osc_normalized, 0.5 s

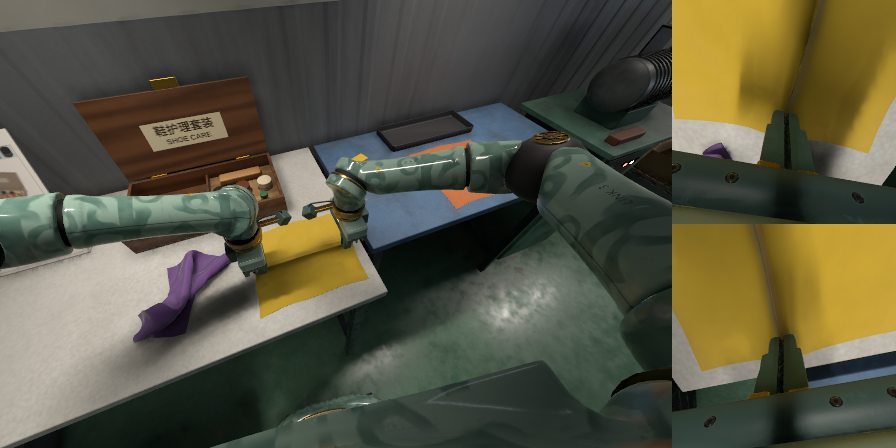R 484 -114 820, -1 1 -100, 99 16 0, 3. L 456 101 821, 0 0 -100, -99 -15 0, 3. Base. Head -12 52. Camera 146 -16 1348, 60 -13 -79, -21 -98 0

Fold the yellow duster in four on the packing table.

[0.001, -0.001, 0.316, 0.000, 0.000, 0.000, 0.92, 0.004, -0.002, 0.322, 0.000, 0.000, 0.000, 0.92, 0.000, 0.000, 0.000, 0.000, 0.000]
